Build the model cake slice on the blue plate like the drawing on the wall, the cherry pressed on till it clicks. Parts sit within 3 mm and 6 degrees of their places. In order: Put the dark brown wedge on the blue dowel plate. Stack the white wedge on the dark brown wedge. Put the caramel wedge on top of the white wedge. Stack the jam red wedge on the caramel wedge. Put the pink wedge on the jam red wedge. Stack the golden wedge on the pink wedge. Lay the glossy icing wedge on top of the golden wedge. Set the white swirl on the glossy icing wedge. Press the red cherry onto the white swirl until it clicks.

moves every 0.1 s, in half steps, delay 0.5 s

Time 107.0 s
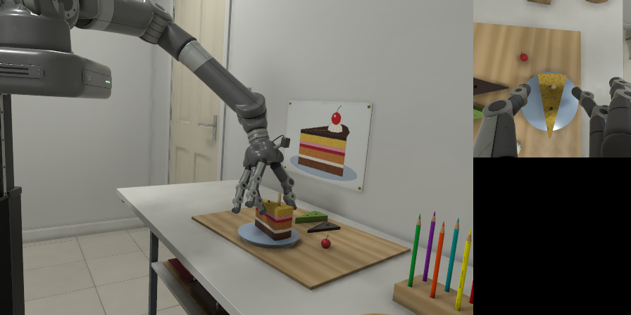C509 R530566477527587459419497441103t500435683i530614666m500562684r470613666e434446521

R499488497t500510499m500488500
R502476501500496500500t500511500m500489500
R503462502502492501500t500509499m500490499
R509452505502488501500t500508499m500490499
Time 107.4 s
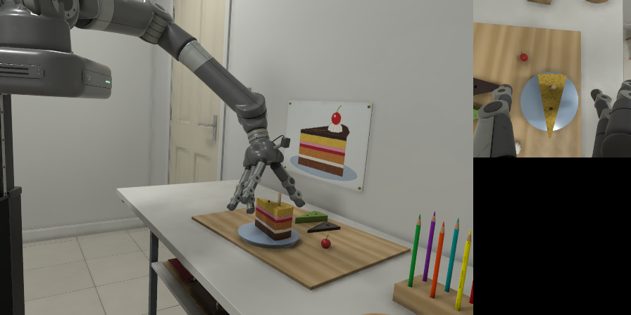C509 R530566477527587459419497441152t500409677i530624658m500589678r470621660e434446521

R517446511502482501500t500507500m500489500
R530450521502478501500t500507500m500488500
R544458531503474499500t500507500m500488500
R558474539504472500500t500507500m500488500
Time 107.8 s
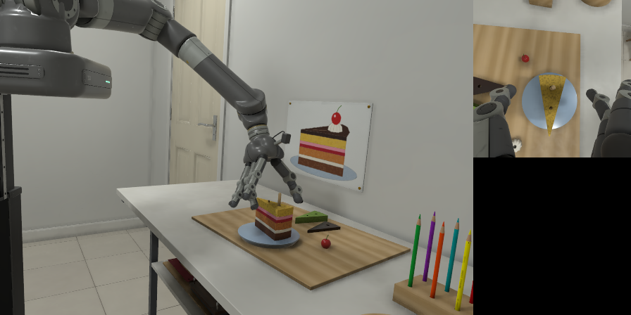C509 R530562477528587459421497439136t500419676i530623658m500578679r470619662e433444521

R567488544504470500500t500508500m500488500
R574500548504470500500t500508499m500488500
R574510552504472500500t500509500m500488496
R572518551504474500500t500509499m500488490
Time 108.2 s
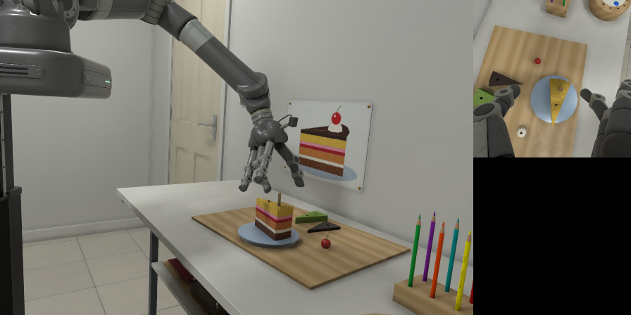C509 R535551480533588465430498428114t500427676i530623658m500564678r470619662e434433518

R573524550504476500500t500510500m500487484
R571528549504476500500t500510500m500490486
R570532548504476500500t500510500m500496492
R568536547503476502500t500511494m500498497
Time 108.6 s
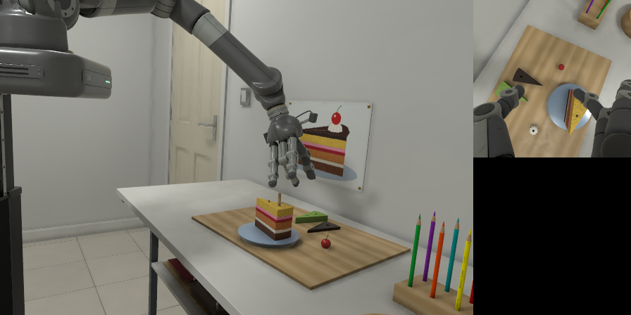C509 R550549490539589476448499415092t500435676i530623658m500550678r470619662e443429513

R564544545503476502500t500512489
R558548539506480501500t500512485m500499499
R547552531504484500500t500510490m500498499
R533550523504488500500t500505500i500499500m500494498r500504497
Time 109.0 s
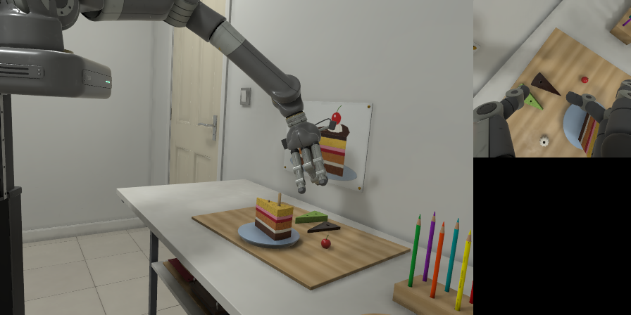C509 R566555501542590485465501406066t500446676i530623658m500534662r470619662e455435507

R520546518503492499500t500499499i500502498m500500499r500506495
R511538509503496499500t500500496i500502498m500501501
R505528503t500501496m500502501r500503497
R502518501t500501501i500502498m500495499r500499501
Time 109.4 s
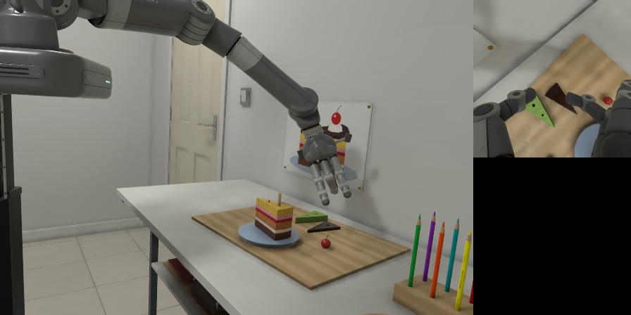C509 R580564511542591493480502402050t500460665i530623658m500533660r470619662e467448500

R499512502t500499501i500503497m500501500r500500499
Rt500501498i500505496r500502498
Rt500501497i500505496
Rr500505496
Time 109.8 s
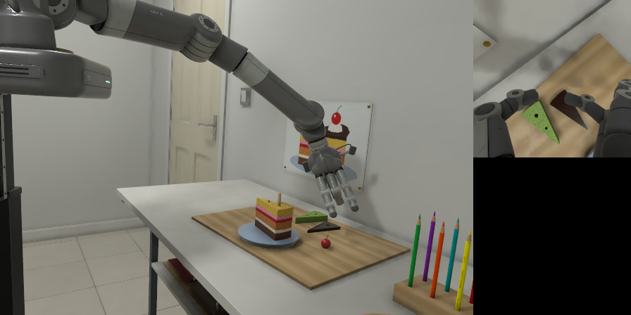C509 R584573514542591497485503401045t500464660i530621660m500532660r470624658e472460495

Ri500501499
R500500500r500503497
Rr500500499
Ri500502498
